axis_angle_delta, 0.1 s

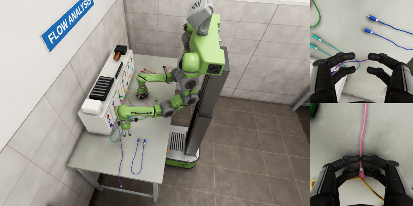R 438 -95 0, 1 0 -100, 75 66 0, 0, tips 19 -9 133, 18 6 133, -18 14 131, -18 -14 131. L 448 363 140, 0 -1 -100, -37 93 -1, 26, tips 18 21 130, 18 -21 131, -18 -21 131, -18 21 130. Base. Camera 136 975 1284, 11 -62 -78, -98 -17 0

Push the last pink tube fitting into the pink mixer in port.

right position: 0.0 0.0 -0.1; rotation: -0.94 0.33 -0.10 0.1; thumb: 0.0 2.1 -2.0; index: 0.0 -3.0 -3.1; middle: 0.0 -3.0 -2.5; ring: 0.0 3.0 -2.6
left position: 0.0 0.0 0.0; gripper: 2.6; thumb: 0.0 0.0 -0.1; index: 0.0 0.0 0.0; middle: 0.0 0.0 0.0; ring: 0.0 0.0 0.0
base: 0.0 0.0 0.0
